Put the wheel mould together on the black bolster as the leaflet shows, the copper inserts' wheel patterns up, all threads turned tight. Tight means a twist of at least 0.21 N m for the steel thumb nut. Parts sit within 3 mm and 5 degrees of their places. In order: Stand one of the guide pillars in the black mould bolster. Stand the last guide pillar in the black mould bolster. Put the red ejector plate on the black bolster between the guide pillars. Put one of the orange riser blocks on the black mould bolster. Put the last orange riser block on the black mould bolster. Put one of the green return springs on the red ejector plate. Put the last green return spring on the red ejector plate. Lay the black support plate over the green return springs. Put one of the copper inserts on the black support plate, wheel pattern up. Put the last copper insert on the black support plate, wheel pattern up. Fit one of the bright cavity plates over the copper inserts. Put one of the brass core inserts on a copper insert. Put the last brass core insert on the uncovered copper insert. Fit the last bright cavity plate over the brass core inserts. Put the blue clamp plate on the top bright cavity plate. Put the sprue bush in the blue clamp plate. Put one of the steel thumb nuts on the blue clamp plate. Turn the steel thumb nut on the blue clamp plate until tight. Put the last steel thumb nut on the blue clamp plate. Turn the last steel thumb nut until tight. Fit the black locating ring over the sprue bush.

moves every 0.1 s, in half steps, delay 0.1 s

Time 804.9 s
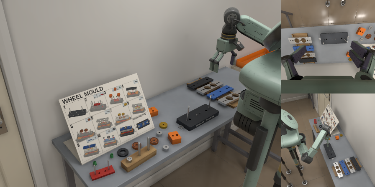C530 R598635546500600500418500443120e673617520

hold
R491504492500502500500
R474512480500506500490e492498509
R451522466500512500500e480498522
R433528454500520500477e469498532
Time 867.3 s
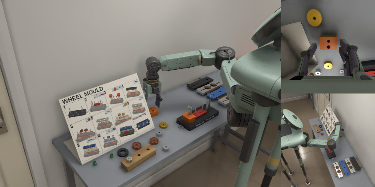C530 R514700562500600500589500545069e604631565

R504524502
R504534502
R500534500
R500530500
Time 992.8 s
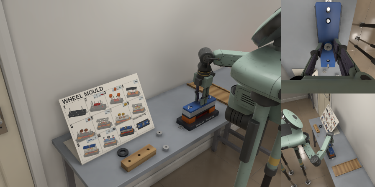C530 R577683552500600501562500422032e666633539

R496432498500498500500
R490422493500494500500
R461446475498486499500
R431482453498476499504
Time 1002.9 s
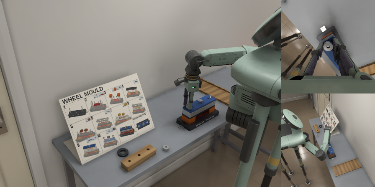C530 R560682538500600500500500600028e650623548

R498500499500624500500e499502502
R498500499500624500500e497498501
R498500499500626500500e498504504
R498500499500626500500e498504504
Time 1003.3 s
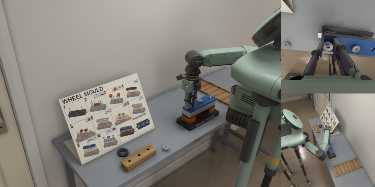C530 R560682538500600500577500563028e650624549

R498500499500626500500e500498500
R498500499500624500500e498504504
R498500499500624500500e500496500
R498500499499626502500e502492496
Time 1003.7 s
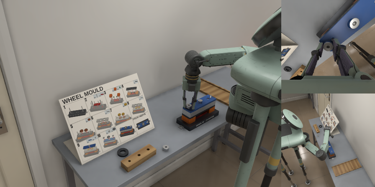C530 R560682538500600500595500468028e650624549

R498500499499616502510
R498500499500576500500e503476488
R498500499500524500500
R498500499500458500500
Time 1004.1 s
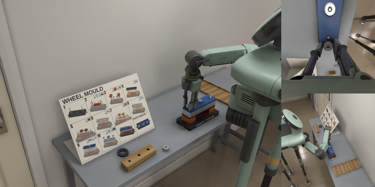C530 R560682538500600500565500424038e650620547

R500500500500406500500
R500500500500382500500
R500500500500378500500e491570531
R500502500500374500500
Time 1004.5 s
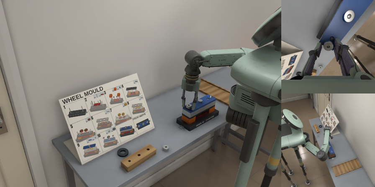C530 R560682538500600500599500489038e649632553

R500502500500376500500e493530512
R500500500500376500500e497502501
R500498500501374498500e499498502
R500500500500378500500e500500500
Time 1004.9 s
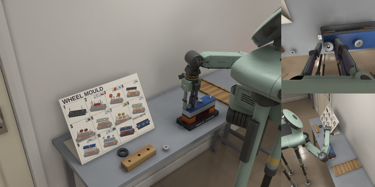C530 R560682538500600500571500570038e648636555

R500502500500374500500e503498499
R503500499500376500500e503500499
R503500499500376500500e501498498
R500500500500374500500e499504502
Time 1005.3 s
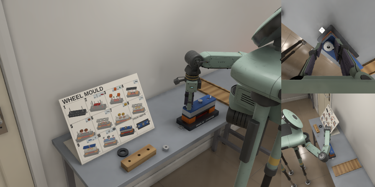C530 R560682538500600500490500600038e648636554

R500500500500374500500e500500500
R499500502500374500500e500498500
R499500502500374500500e500498500
R500500500500374500500e503496499
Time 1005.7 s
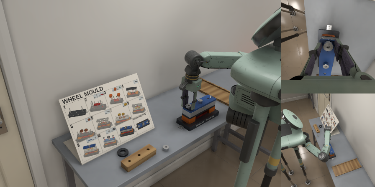C530 R560682538500600500416500555038e648636554

R500500500500374500500e500500500
R502500501500378500500e503500499
R500500500500376500500e500500500
R500500500500376500500e501506503
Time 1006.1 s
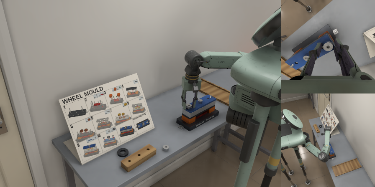C530 R560682538500600500402500479038e648636554

R500500500500374500500e500500500
R499500502500374500500e496512505
R499500502500386500486
R498500499500426500500
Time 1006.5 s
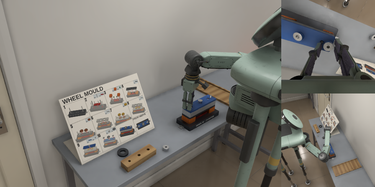C530 R560682538500600500454500411038e648637555

R500500500500476500500
R501500498500542500500
R500500500500594500500e515448480
R500500500500620500500
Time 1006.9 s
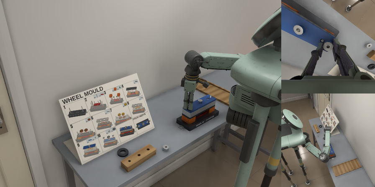C530 R560682538500600500447500415028e648637555

R500500500500626500494
R501500498500624500500
R501500498500624500500e505454478
R501500498500624500500e501474487
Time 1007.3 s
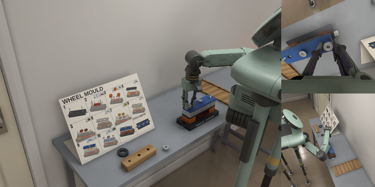C530 R560682538500600500402500478028e650627550

R501500498498626499500e497492497
R499500497498626499500e498504504
R499500497500622500500e499494497
R499500497500624500500e501496498
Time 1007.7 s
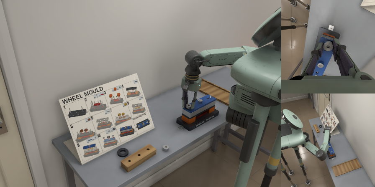C530 R560682538500600500429500570028e650624549

R499500497500626500500e499504502
R498500499500624500500e499502502
R498500499500626500500e499502502
R498500499500626500500e500506504
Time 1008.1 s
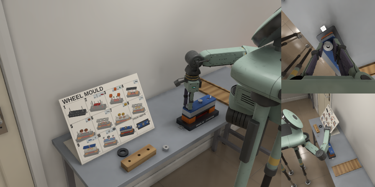C530 R560682538500600500511500599028e650623549

R498500499499624502500e499504502
R498500499500624500500e500498500
R498500499500626500500e498506504
R497500501500624500500e498506504
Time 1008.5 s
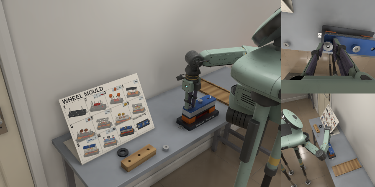C530 R560682538500600500584500554028e650624549

R497500501500624500500e500498500
R497500501500626500500e500498500
R497500501500626500500e500498500
R497500501500626500500e500498500
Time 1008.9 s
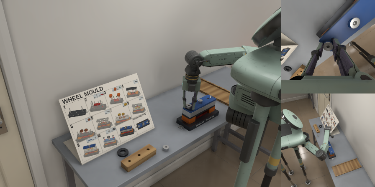C530 R560683538500600500595500468028e650624549

R499500502500616500510
R499500502500576500500e501476487
R500500500500530500500
R500500500500506500500
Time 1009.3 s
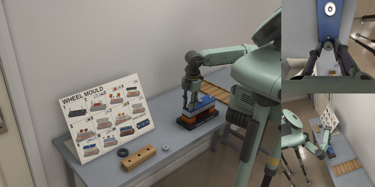C530 R560683538500600500563500422038e650620547

R500500500
hold
hold
R500500500500450500500
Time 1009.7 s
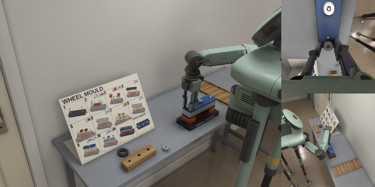C530 R560683538500600500563500422038e650620547

R500500500500400500500
R500502500500376500500e492570534
R500502500500374500500
R500500500500376500500
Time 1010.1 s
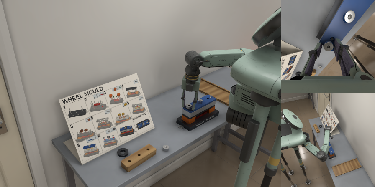C530 R560683538500600500599500489038e649632553

R500500500500374500500e493528512
R500500500502378501500e495506502
R501500498502376501500e500502500
R501500498500376500500e498498499
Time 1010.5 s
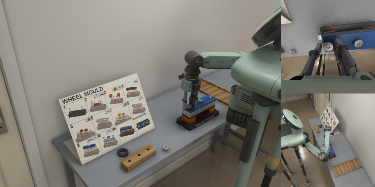C530 R560683538500600500571500571038e648637555

R500500500500376500500e498498499
R500500500500378500500e501496498
R500500500500374500500e501496498
R502500501500374500500e499506502
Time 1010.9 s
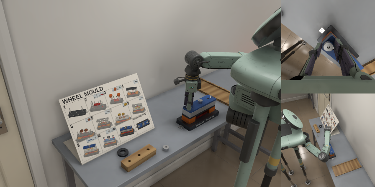C530 R560683538500600500490500600038e648636554

R502500501500374500500e500502500
R500500500500378500500e501494498
R500500500500374500500e500498500
R500500500500374500500e500498500
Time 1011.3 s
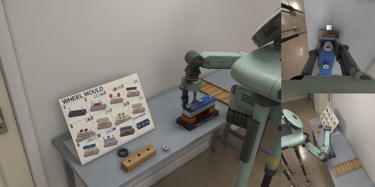C530 R560683538500600500416500554038e648636554

R500500500500376500500e498508504
R500500500500376500500e500500500
R500500500500374500500e502492496
R499500502500378500500e500498500
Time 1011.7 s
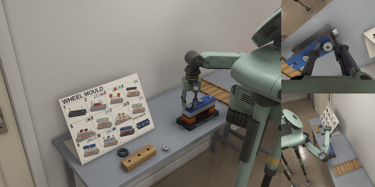C530 R560683538500600500405500469038e648636554

R500500500500374500500e500498500
R500500500500376500500e496510505
R500500500500382500486
R499500502500422500500
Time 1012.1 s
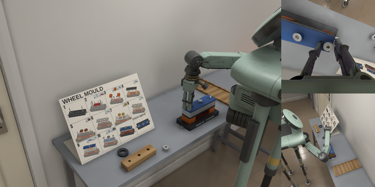C530 R560682538500600500464500407038e647639556

R499502502500478500500
R500500500500544500500
R500500500500594500500
R501500498500620500500e514434473
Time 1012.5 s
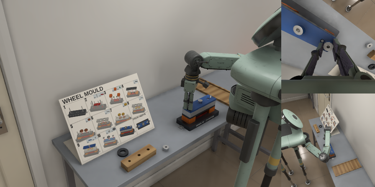C530 R560683538500600500446500416028e648637555

R501500498500624500494
R501500498500624500500
R501500498500624500500e505456478
R499500497500624500500e501474487
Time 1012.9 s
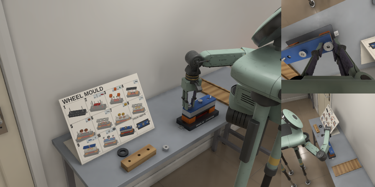C530 R560683538500600500401500490028e650625549

R499500497500624500500e499494497
R499500497500624500500e498506504
R498500499500626500500e498504504
R498500499498624499500e497498501
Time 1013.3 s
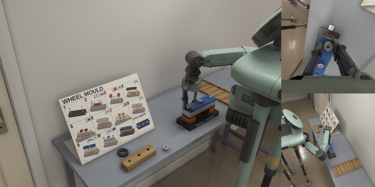C530 R560683538500600500429500571028e650624549

R498500499500624500500e500498500
R498500499500624500500e501496498
R498500499500624500500e500498500
R498500499499626502500e499506502
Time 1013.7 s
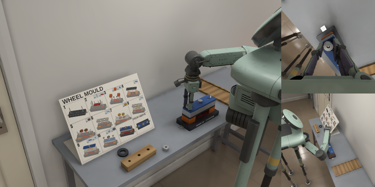C530 R560683538500600500500500600028e650624549

R498500499500624500500e498506504
R497500501500626500500e499502502
R497500501500624500500e498504504
R497500501502622501500e500506504
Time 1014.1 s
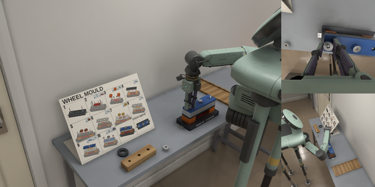C530 R560683538500600500584500554028e650624549

R497500501502626501500e500498500
R499500502500626500500e500500500
R499500502500626500500e501496498
R499500502500622500500e501496498
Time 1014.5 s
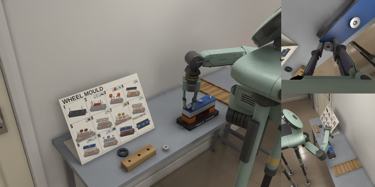C530 R560683538500600500595500468028e650624549

R499500502500618500510e500478489
R500500500500578500500
R500500500500524500500
R500500500500456500500
